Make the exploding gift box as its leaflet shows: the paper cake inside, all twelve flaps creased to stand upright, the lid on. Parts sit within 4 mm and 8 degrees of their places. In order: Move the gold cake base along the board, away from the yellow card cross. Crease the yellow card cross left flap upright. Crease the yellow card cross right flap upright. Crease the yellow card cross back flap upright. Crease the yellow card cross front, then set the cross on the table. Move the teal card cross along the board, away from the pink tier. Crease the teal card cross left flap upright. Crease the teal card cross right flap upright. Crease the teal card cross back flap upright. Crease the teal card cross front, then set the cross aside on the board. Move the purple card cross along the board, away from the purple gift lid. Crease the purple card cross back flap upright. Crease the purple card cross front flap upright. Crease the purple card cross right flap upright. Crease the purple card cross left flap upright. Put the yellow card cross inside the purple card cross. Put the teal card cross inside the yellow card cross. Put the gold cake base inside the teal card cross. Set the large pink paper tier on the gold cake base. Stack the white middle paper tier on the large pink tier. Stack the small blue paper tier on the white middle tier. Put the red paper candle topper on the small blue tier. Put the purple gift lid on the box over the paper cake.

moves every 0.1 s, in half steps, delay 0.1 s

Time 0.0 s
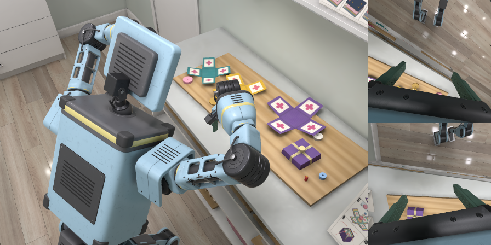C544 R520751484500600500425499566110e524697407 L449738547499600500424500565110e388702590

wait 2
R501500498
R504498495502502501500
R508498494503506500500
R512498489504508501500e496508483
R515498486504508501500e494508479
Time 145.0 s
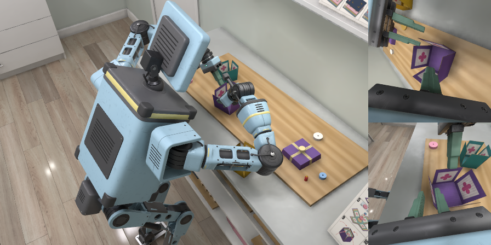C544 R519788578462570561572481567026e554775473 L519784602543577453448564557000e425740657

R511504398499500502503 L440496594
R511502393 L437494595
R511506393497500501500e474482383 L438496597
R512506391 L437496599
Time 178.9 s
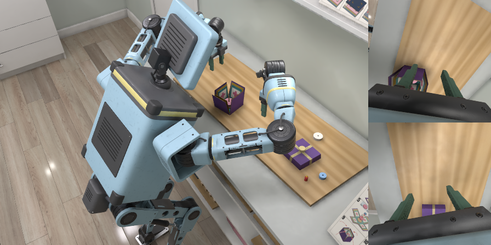C544 R570781547499600500572501569078e563741471 L515777627501600500573499569058e444732653

R548524487500500500496
R568534481
R581540478500502500497
R588542477
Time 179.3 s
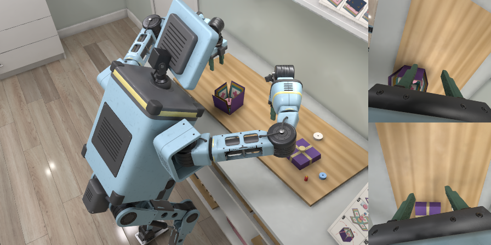C544 R581787544499600500573501569069e564744470 L516778627501600500573499569058e444732653

R590544478501500498497
R588542477
R588542477501500498497
R588542477
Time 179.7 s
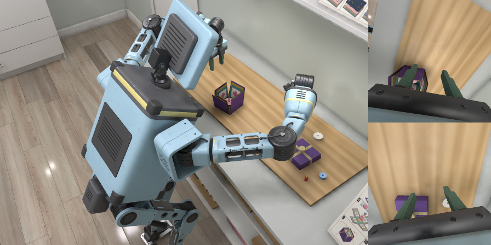C544 R600796538499600500573501568063e564748470 L516778627501600500573499569058e444732653

R584540480501502498497
R575536482
R560530486
R535516492
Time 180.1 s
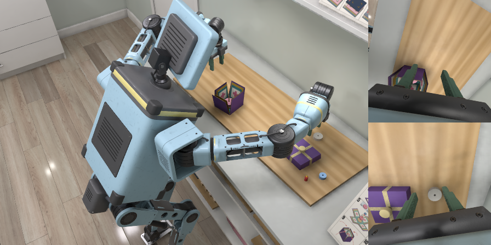C544 R617805533499600500574500568060e564752476 L516778627501600500573499569058e444732653

hold
R502500501
R500500500498500499497
R500500500498500499497
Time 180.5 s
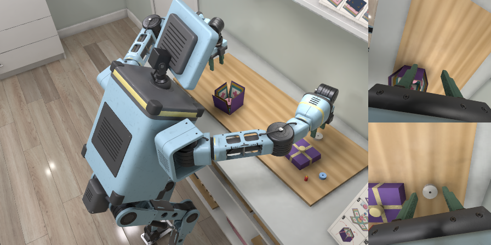C544 R620806532500600500574500568060e564753479 L516777627501600500573499569058e444732653

R500500500
R503510495
R507522490
R507532490
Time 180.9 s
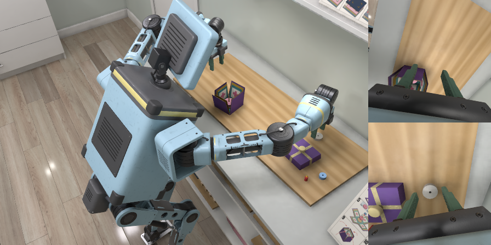C544 R620807532500600500574500568057e564753479 L516777627501600500573499569058e444732653

R502532496
R500522500
hold
hold
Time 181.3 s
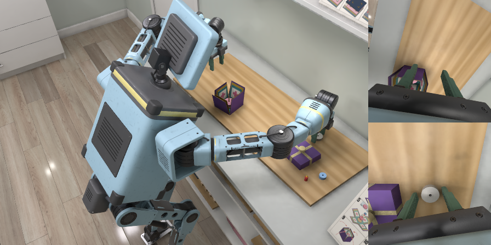C544 R621813531500600500574500568057e564756479 L516778627501600500573500569058e444732653

R500498500502500501497
hold
R500500500500500500497
hold
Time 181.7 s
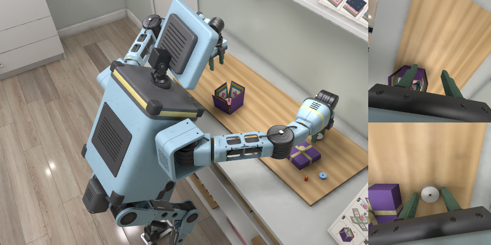C544 R621813531500600500574500568051e564756478 L516778627501600500573499569058e444732653

R500500500500500500497
R500500500
R500500500500500500497
hold
